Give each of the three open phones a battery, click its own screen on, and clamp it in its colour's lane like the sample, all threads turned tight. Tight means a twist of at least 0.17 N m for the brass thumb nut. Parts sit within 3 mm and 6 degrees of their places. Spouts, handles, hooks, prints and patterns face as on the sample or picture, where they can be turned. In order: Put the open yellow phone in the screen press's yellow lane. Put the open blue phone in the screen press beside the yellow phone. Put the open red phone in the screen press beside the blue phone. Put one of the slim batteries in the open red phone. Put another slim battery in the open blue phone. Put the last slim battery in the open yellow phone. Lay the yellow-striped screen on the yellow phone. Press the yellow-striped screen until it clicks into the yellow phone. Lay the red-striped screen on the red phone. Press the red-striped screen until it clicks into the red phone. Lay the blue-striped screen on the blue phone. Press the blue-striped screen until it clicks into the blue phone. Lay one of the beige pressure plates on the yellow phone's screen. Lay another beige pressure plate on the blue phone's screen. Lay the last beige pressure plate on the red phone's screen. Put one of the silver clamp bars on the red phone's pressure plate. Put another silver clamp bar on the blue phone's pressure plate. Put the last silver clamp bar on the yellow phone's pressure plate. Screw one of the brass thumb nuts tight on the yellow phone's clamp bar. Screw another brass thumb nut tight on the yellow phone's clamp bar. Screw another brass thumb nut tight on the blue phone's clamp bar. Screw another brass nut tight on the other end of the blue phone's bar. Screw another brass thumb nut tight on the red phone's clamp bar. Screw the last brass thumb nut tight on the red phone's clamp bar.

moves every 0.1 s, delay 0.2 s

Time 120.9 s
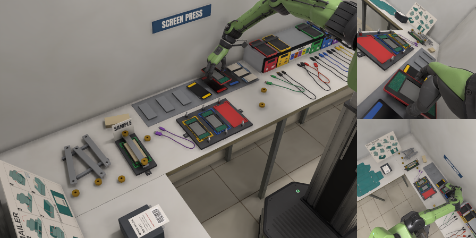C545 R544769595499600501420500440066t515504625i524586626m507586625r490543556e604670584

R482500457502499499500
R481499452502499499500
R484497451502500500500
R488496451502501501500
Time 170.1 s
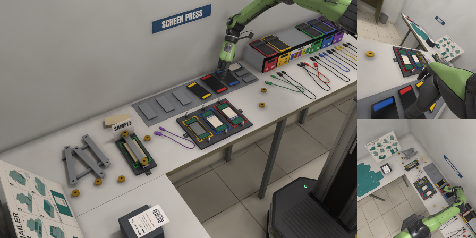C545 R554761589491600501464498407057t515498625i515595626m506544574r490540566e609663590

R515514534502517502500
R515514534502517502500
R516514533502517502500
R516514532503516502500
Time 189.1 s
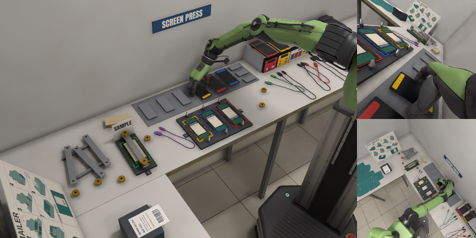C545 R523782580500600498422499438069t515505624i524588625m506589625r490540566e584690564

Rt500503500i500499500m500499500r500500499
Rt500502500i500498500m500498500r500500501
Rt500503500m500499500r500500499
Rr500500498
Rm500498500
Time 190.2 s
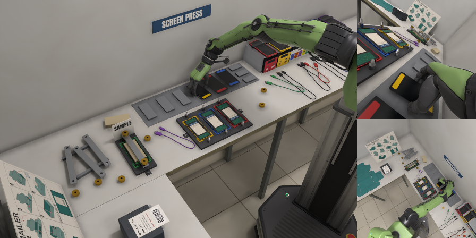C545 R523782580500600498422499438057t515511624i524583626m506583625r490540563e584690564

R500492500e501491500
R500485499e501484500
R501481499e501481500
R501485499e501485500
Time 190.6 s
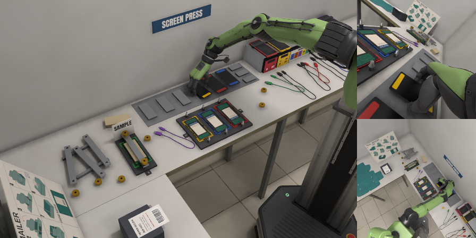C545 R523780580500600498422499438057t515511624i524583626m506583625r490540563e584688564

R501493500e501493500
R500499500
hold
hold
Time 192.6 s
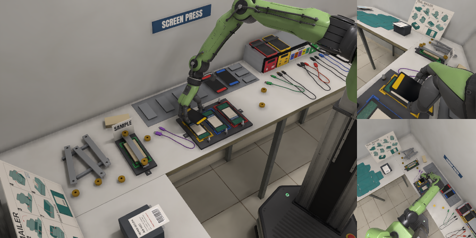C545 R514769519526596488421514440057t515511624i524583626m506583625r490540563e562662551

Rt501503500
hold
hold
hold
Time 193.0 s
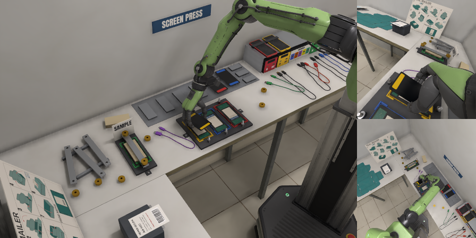C545 R518770516527595486419515444057t515511624i524583626m506583625r490540563e562662552

hold
R500504499502503503500
R500508498504505506500
R502510498505503510500
R502511498506501514500
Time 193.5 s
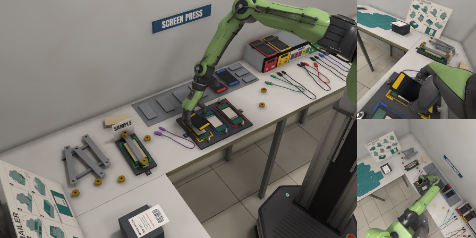C545 R518771516525596487417514446057t515511624i524583626m506583625r490540563e563662552

R503510499506500514500
R502509499505500512500
R501507499503500508500
R501505499502500505500
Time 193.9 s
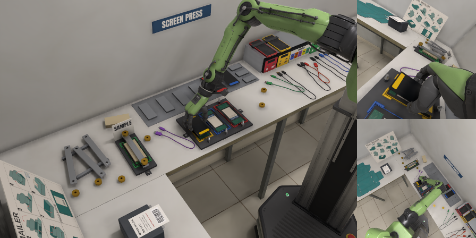C545 R518776515507600495414503449057t515511624i524583626m506583625r490540563e569669557

hold
R500501499500500501500i500499500m500499500
Rt500501500
Rt500499500i500501500m500501500
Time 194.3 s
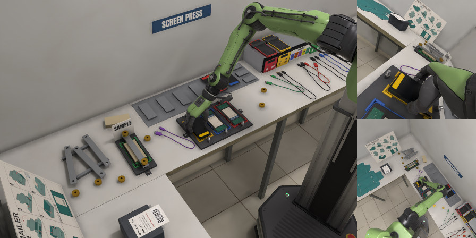C545 R518778515498600498414498449057t515511624i524583626m506583625r490540563e574674560

Rt500498500i500502500m500502500
Rt500496500i500504500m500504500
Rt500495500i500505500m500505500
Rt500496500r500500501
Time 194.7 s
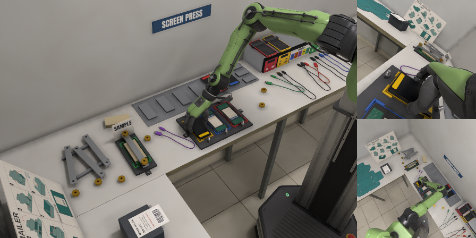C545 R518778515498600498414497449059t515509624i524584626m506584625r490540563e575675560

Rr500500502
Rr500500503
R500496500502500498500
R500493500503500496500t500505500i500496500m500496500
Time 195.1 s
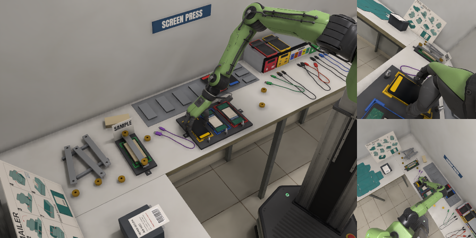C545 R518778515498600498414497449069t515505624i524588626m506588625r490540564e575675560

Rt500513500i500489500m500488500
Ri500489500m500488500
Rt500511500i500489500m500488500
Rt500509500i500493500m500495500
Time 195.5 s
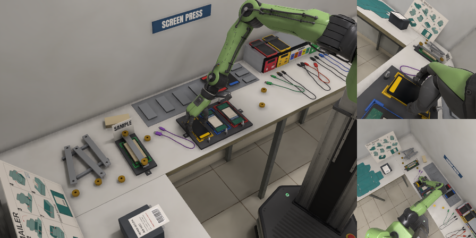C545 R518777515501600501414502449055t515512624i524582626m506581626r490540566e570670558

Rt500502500i500495500m500495500
Rt500502500i500495500m500496500
Rt500499500i500499500m500499500
Rt500503500i500498500m500499500r500500499
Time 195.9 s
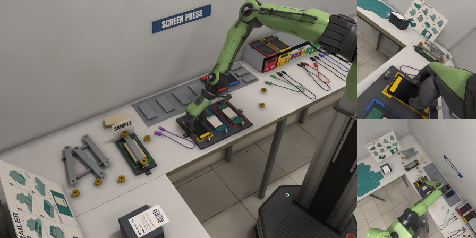C545 R518776515501600501414502449037t515521624i524573626m506573626r490540566e570670558

Ri500499500m500499500r500500501
Ri500497499m500498499r500500499
Rt500502499m500497499r500500499
Rt500501500i500499500m500499500r500500501
Ri500501500r500500501
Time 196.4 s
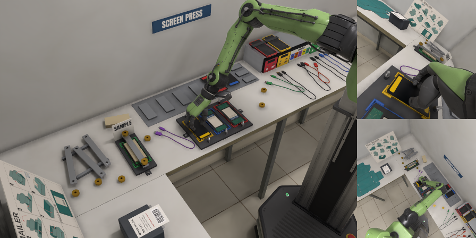C545 R518777515501600501414502449031t515523624i524569625m506570625r490540565e570670558

hold
Ri500501500
hold
R500499499
R501499494501503503500
R502499489502507506500
R502498488502509507500
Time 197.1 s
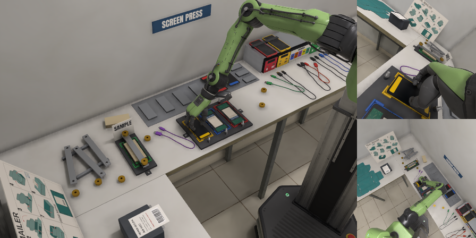C545 R518776515501600501414501449031t515524624i524570625m506569625r490540566e570670558

R502498488501508506500
R502500487498502503500
R502501486496495501500
R502500486495492500500
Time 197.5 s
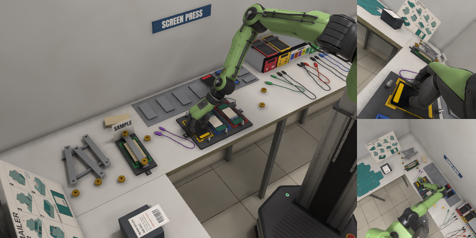C545 R518776510493600504409495459031t515524624i524570625m506569625r490540566e575676560

R502500487494492500500
R501502492
R501504498499500501500
R501503500500502501500
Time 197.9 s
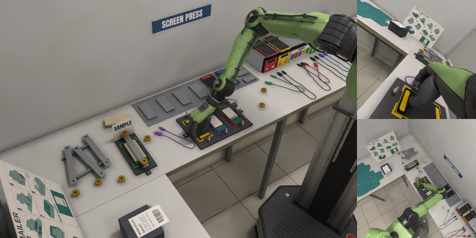C545 R519776504492600496413491451031t515524624i524570625m506569625r490540566e578680560

R500502500501501501500
R499502499501501502500
R499502499501501502500
R499501499502500502500
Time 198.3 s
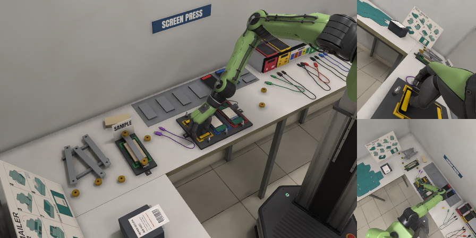C545 R519777504490599495413489452031t515524624i524570625m506569625r490540566e580683561

R498501499
hold
hold
R499498500498500498500t500501500
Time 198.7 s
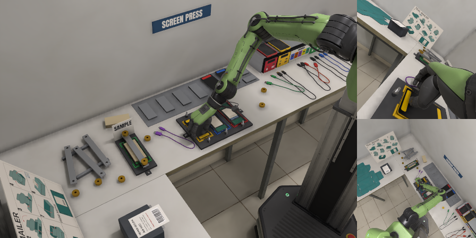C545 R519777503488599497413488452031t515523624i524570625m506569625r490540566e581685561

R498496503497499496500
R498496513500498494500
R498498523504498493500
R498500526506499493500
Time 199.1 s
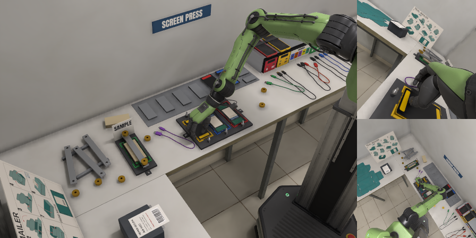C545 R518776504491599495413489451031t515524624i524570625m506569625r490540566e579682560

R499502524505499494500
R499501514503499496500
R500500504
hold
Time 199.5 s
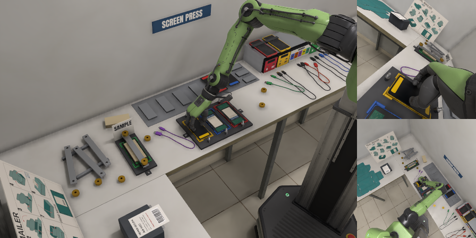C545 R518776514501600501414501449030t515524624i524570625m506569625r490540566e570670558

hold
hold
hold
R500504500e500504500
R500508500e500509500
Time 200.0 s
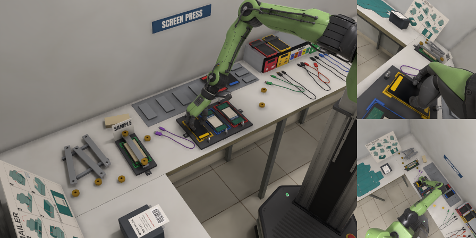C545 R518776515502600502414503449030t515524624i524570625m506569625r490540566e569669557

R500510500e500510500
Re500506500
Ri500501501m500502501
Ri500502501m501502501
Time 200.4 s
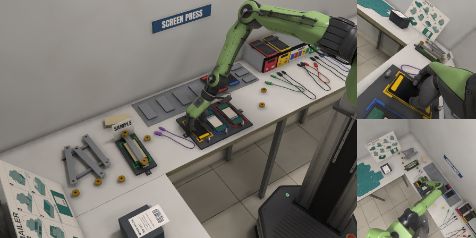C545 R518778515502600502414502449030t515522625i523568624m506568625r490540566e569671557

Rm501503501
Ri501504501m501504501
Rt501504500i501504502
Rm500504502
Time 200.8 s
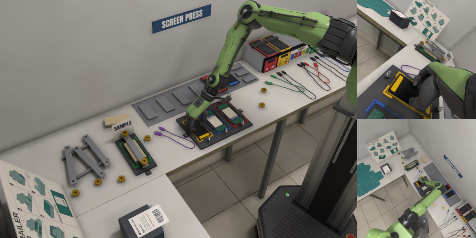C545 R518778515502600502414503449031t514522625i523567624m506568625r490540566e568671557

R502506502500500500500t501504500i501505502m500504502
R502507502500500501500t501505500
R502508502499500501500t501506499i502507502m500504501
R502509503t502504499i502509502m500506501
R502510503i502510501m500506501
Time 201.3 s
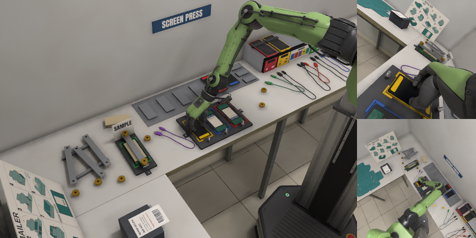C545 R518778515501600502414502449031t514522625i523566625m507569625r490540566e569672557

Ri502510501m500506501
Ri502511501
R501510503499500500500t503504500i502511502
Ri502512502
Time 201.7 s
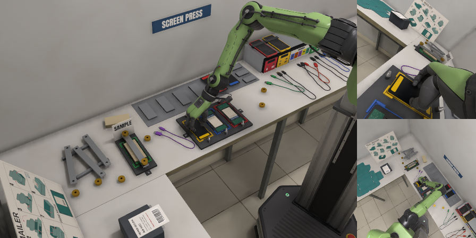C545 R518778514500600501414501449033t514522624i523568625m506571625r490540566e570673557

hold
Rt504504501i502513502m500504502
hold
R501510503500501501500i502514502
Ri502514502
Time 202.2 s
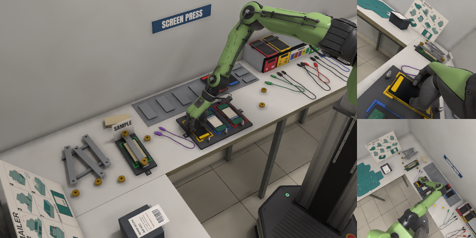C545 R518778514500600501414500449033t514522624i524568625m506572625r490540566e570673558

R501509503499500500500t505504500i502515502
R501508503499500499500
R501506503501501498500i502515502m501503502
R500502502506501498500t506503500
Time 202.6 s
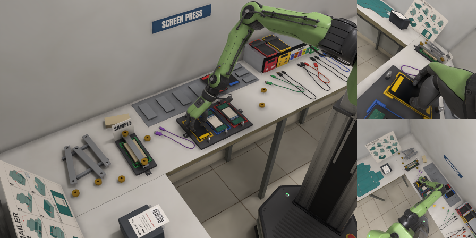C545 R518778514500600501414501449033t514523624i524569625m506572625r490540566e570672557

R500499500510502497500t501500500i501516502m501502502
R500497495510503496500t498497500
R499497490507503495500t496497500
R497498493504502496500i501513500m499498499
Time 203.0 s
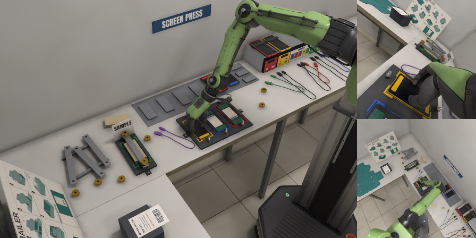C545 R518777514503600508414507450032t519526624i524571626m507573626r490540566e564667553

R494498499501501498500i500493499
R493497503i499488498m499497498
R492496505499500500500i499488499
R488496505498500500500
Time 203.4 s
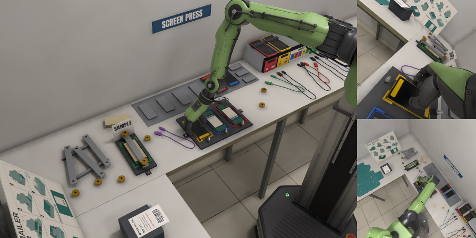C545 R516777512508599514413514453041t515523624i525584627m506573626r490540566e555660543

R484496506498500500500
R485497511498498500500i500499500
R487497516498497500500
R489497518497496500500
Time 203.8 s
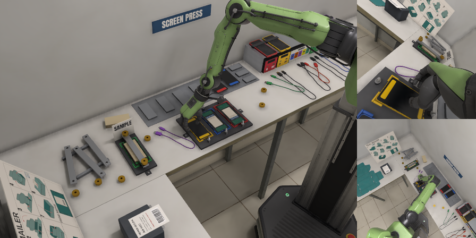C545 R511775515508599512413513453034t515523624i524572626m506571625r490540566e555660543

R490497519497496500500t500496500i500503500m500504500
R492498519498496500500t500488500i500512500m500512500
R495499519498496500500t500480500i500520500m500520500
R498499512t500482500i500517500m500517500
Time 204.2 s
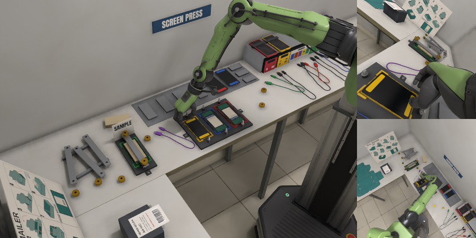C545 R506774522508599508415511448035t515522624i524572626m506572625r490540566e558662548

hold
R500500500500500501500m500504500
hold
Ri500501500
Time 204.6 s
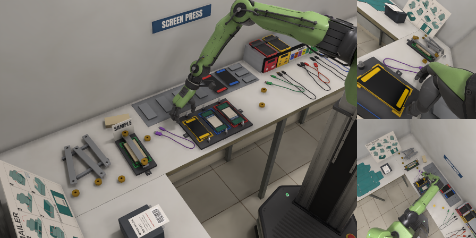C545 R505773527508599506417510445074t515502624i524591626m506591625r490540566e561664550

hold
hold
B500500496
B500500483
B500500465
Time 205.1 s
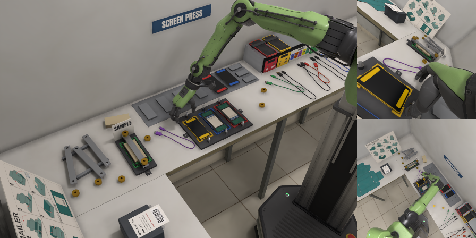C545 R505773527507600506417509445077t515501624i524593626m506592625r490540566e561664551

R501500502 B500500449
R502500503 B500500441
B500500441
B500500448
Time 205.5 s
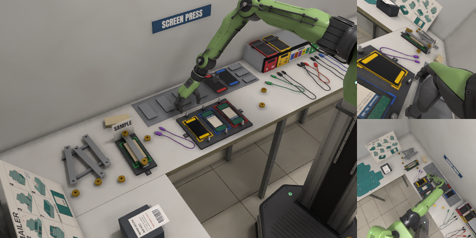C545 R510773542508600506413510453077t515501624i524593626m506593625r490540566e568664560

B500500462
B500500480
R499500498 B505500496
B516500502
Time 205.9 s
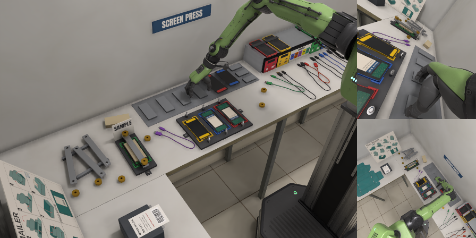C545 R523773567508600504406509467077t515501624i524593626m506593625r490540566e583665575

R498500498 B526500501
B526500500
B515500500
R502499501
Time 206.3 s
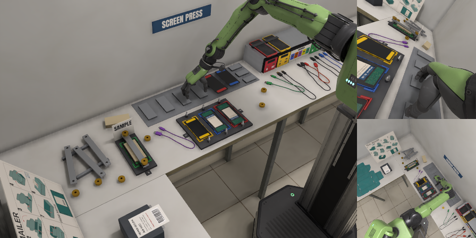C545 R519773565508600504406509468077t515501624i524593626m506593625r490540566e579664572

hold
hold
hold
hold
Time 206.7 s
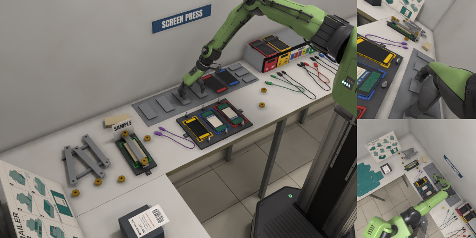C545 R515773562508600504406509468077t515501624i524593626m506593625r490540566e575664570

hold
hold
hold
hold
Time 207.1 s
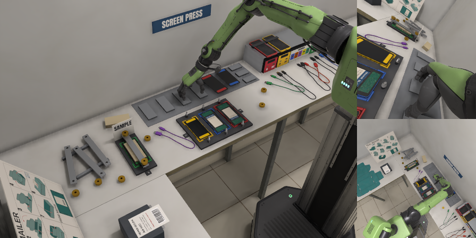C545 R514773562509600504406510468077t515501624i524593626m506593625r490540566e575664570

R502501509498498501500
R506501521497495501500
R514502532496493501500
R522502537495491500500
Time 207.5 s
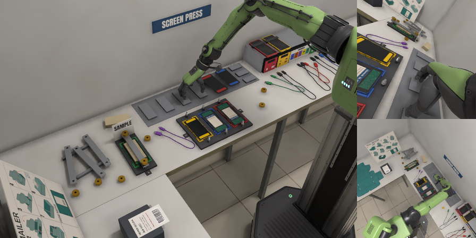C545 R515773564508600504406509467077t515501624i524593626m506593625r490540566e577665571

R528503538495491501500
R531503536496491501500
R534503534497492502500
R534503531498493502500
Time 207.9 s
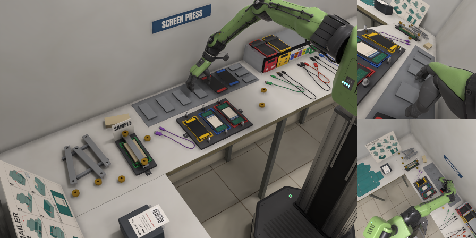C545 R526775581506600497412504453077t515501624i524593626m506593625r490540566e586672575

R529503524499495502500
R521503516500497502500
R511502507500499501500
hold
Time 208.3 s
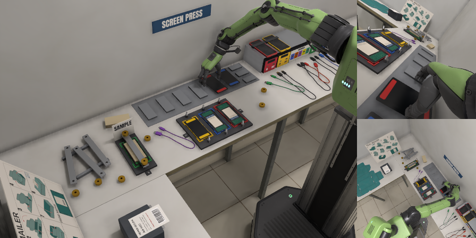C545 R539776593503600495417500445077t515501624i524593626m506593625r490540566e595679577

hold
hold
hold
hold
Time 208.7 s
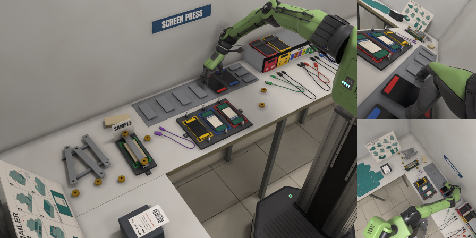C545 R541777594503600494417499445077t515501624i524593626m506593625r490540566e596680577

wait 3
R502500500499500499500
R504500499
R503502499
R503504499501500501500
R502508499502500502500
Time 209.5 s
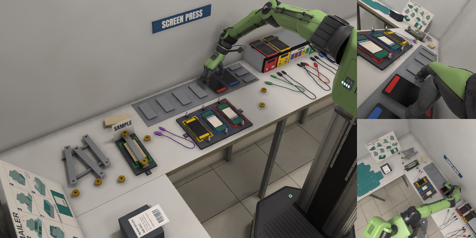C545 R542777594504600494417500445077t515501624i524593626m506593625r490540566e596680577

R501510499504500503500
R500509499504500502500
R500506499502500502500
R500503500501500501500
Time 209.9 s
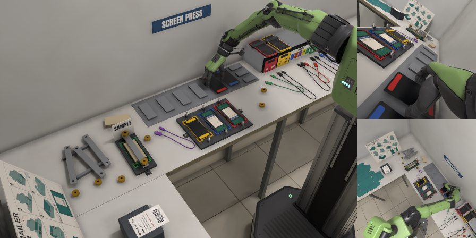C545 R542780593501600497417499445077t515501624i524593626m506593625r490540566e598681578

hold
hold
Rt500504500i500497500m500496500
Rt500505500i500496500m500495500
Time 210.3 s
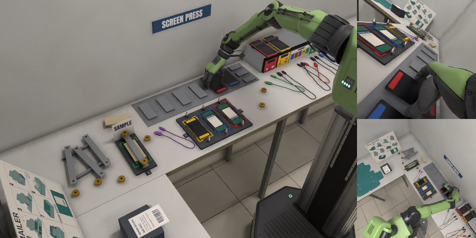C545 R542782593499600499417499445077t515501624i524593626m506593625r490540566e599682578

Rt500505500m500495500
Rt500505500i500496500m500496500
Ri500496500
Ri500499500r500500499
Ri500501500r500500498
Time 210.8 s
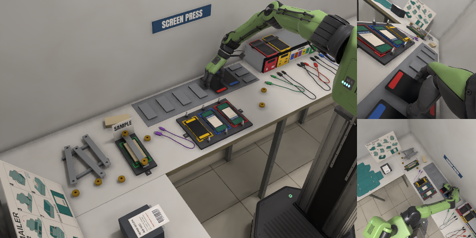C545 R542782593499600499417499445067t515506624i524589626m506587625r490540566e599682578

R500501499t500503500i499500500m500498500r500500497
R500502499501500501500
Ri500499500
R501501500500500500500
hold
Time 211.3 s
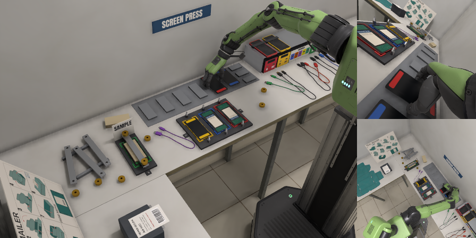C545 R542782593499600500417499445065t515507624i523588626m506587625r490540564e599682578

hold
R500498500
R500492500e500492500
R500484500e500484500
R501476499e499479500
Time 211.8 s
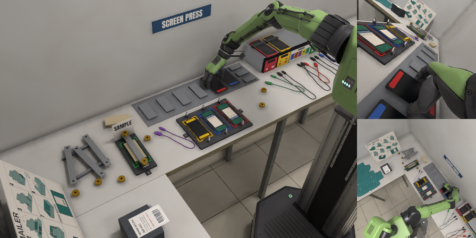C545 R542781593499600500417499445065t515507624i524587626m506587625r490540563e599682577

R501472499e498475500
R501473499e498476500
R501475499e499478500
R501478499e500479500
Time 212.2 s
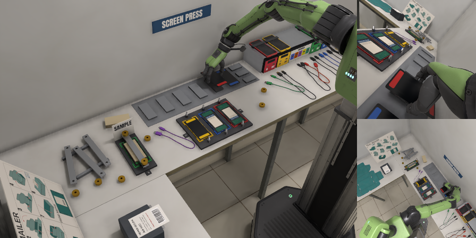C545 R542771594500600499417499444065t515507624i524587626m506587625r490540563e599673578

R501482499e502481500
R501490498e503489500
R501497499
hold
